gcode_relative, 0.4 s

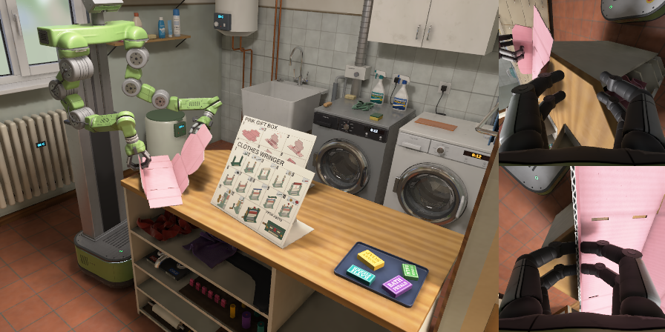R 410 -158 883, 15 15 -98, 65 73 21, 0, tips 19 -10 128, 18 5 129, -18 4 129, -18 -11 128. L 420 260 899, 1 -73 -68, 0 68 -73, 53, tips 18 34 146, 18 -34 147, -18 -35 146, -18 34 147. Base. Camera 1712 -1410 1739, -44 79 -43, 86 50 4

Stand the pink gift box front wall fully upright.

T1 G91 G1 X4.2 Y71.8 Z0.0 A3.8 B-3.6 C-24.5 S0.0
T2 G91 G1 X0.0 Y0.0 Z0.0 A0.0 B0.0 C0.0 S52.4
